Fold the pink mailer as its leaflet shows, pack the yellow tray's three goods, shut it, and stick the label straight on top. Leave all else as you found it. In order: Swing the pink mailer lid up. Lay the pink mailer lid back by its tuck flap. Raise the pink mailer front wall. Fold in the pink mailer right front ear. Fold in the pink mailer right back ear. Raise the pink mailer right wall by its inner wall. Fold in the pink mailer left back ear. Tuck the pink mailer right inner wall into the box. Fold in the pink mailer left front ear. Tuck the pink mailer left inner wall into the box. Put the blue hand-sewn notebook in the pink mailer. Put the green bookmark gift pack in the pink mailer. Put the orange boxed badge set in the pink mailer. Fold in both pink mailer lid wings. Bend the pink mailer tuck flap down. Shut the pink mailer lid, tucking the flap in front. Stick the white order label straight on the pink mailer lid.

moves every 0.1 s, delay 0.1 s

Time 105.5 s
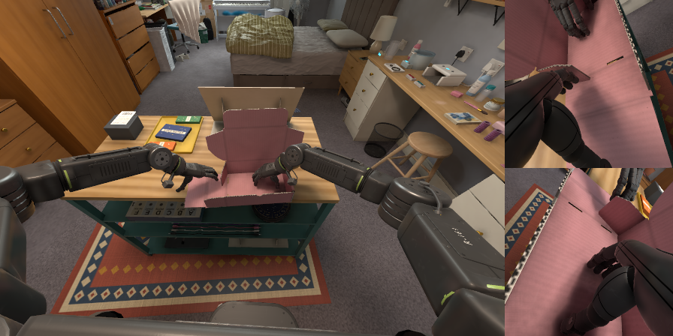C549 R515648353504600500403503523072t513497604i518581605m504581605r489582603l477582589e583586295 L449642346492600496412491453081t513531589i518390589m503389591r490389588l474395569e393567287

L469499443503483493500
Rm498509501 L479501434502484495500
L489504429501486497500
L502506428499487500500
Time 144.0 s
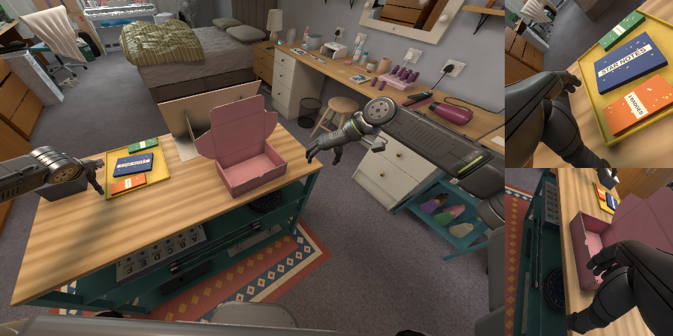C549 R557609349500600500401500515064t513501604i518578605m504578605r490579602l477579590e612567286 L372626343502600501555500416081t513526594i518395594m503394595r489394592l475398574e376556252

B498557440
B498552445
B498547451
B498541457
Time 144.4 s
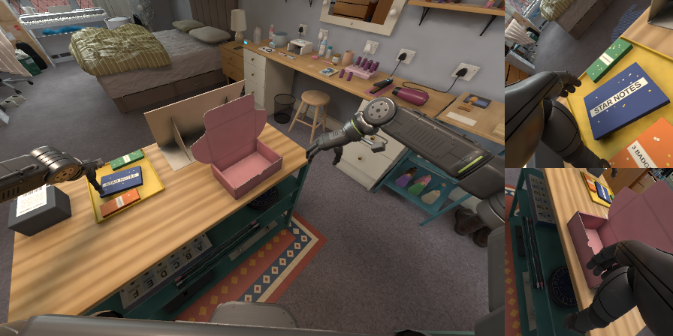C549 R557609349500600500401500515064t513501604i518578605m504578605r490579602l477579590e612567285 L372626343502600500555500416081t513526594i518395594m503394595r489394592l475398574e375556253

B498533465
B498525474
B499517483
B500508491
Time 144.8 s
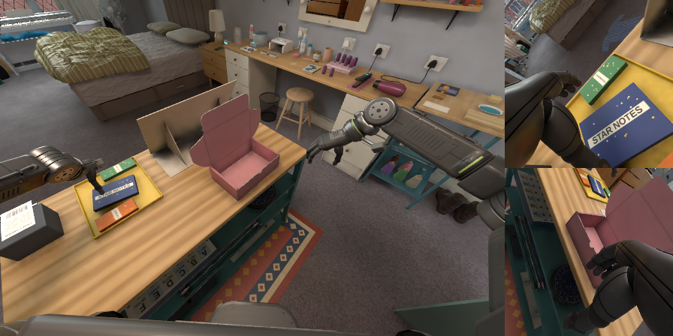C549 R557609349500600500401500515064t513501604i518578605m504578605r490579602l477579590e611567283 L372626343502600500555500416081t513526594i518395594m503394595r489394592l475398574e374556254

hold
hold
hold
hold
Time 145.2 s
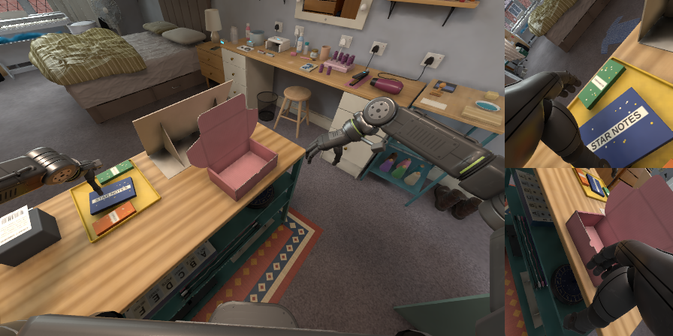C549 R556609348500600500401500515064t513501604i518578605m504578605r490579602l477579590e609567281 L371626342501600501555500416081t513526594i518395594m503394595r489394592l475398574e371556253

hold
hold
hold
hold
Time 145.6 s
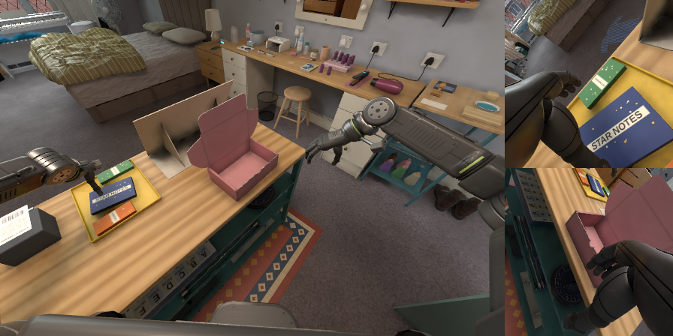C549 R556609348500600500401500515064t513501604i518578605m504578605r490579602l477579590e609567281 L371626342501600500555500416081t513526594i518395594m503394595r489394592l475398574e371556253

hold
L496517503
L494533505500500501500
L493545507
L494547506500501501500
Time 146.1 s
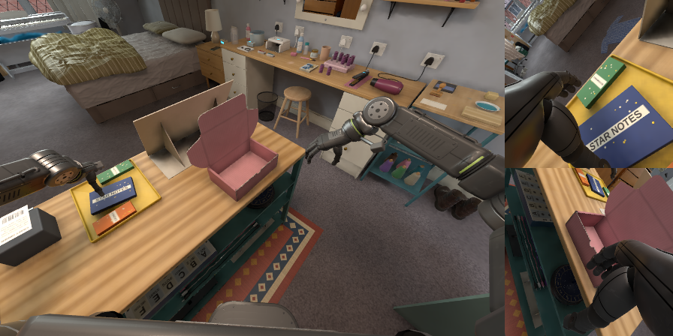C549 R556609348500600500401500515064t513501604i518578605m504578605r490579602l477579590e609567281 L370630343501600500555500416081t513526594i518395594m503394595r489394592l475398574e372556255

L495544504e507511519
L497539501e506513515
L498532500e505511512
L499525500500500500500e504510508
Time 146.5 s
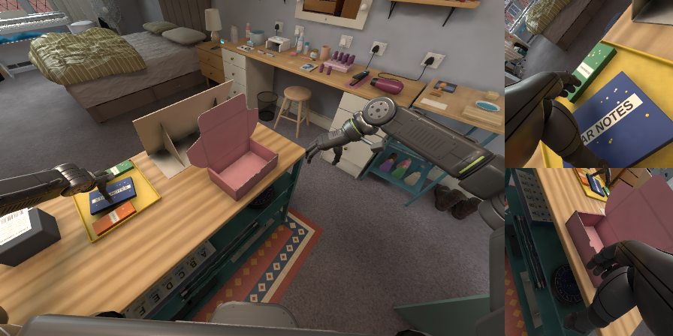C549 R556609348500600500401500515064t513501604i518578605m504578605r490579602l477579590e609567281 L368644344500600500554500416081t513526594i518395594m503394595r489394592l475398574e374559262

L499516500e502505504
hold
hold
hold
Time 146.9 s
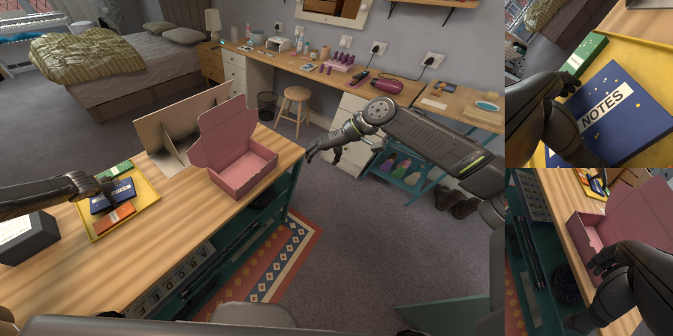C549 R556609348500600500401500515064t513501604i518578605m504578605r490579602l477579590e609567281 L369650344500600500554500416081t513526594i518395594m503394595r489394592l475398574e375561265

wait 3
L498503501
L497504502
L496504502
hold
